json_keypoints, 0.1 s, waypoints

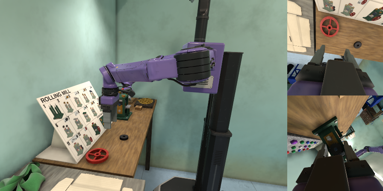R 509 -170 99, -18 87 -47, -93 1 37, 55. L 437 370 155, 0 1 -100, 0 -100 -1, 65. Base. Camera 212 1001 452, 13 -96 -25, -99 -15 4
{"right": {"points": [531.2, -273.3, 154.6, 544.3, -169.7, 84.6, 474.5, -169.3, 112.5]}, "left": {"points": [437.9, 369.7, 274.6, 437.3, 327.8, 154.4, 437.5, 412.9, 154.8]}, "base": [0.0, 0.0, 0.000]}

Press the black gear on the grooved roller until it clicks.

{"right": {"points": [532.0, -267.2, 158.2, 545.7, -164.2, 87.4, 476.0, -163.1, 115.4]}, "left": {"points": [437.9, 369.2, 274.3, 437.4, 327.3, 154.0, 437.5, 412.4, 154.5]}, "base": [0.0, 0.0, 0.001]}
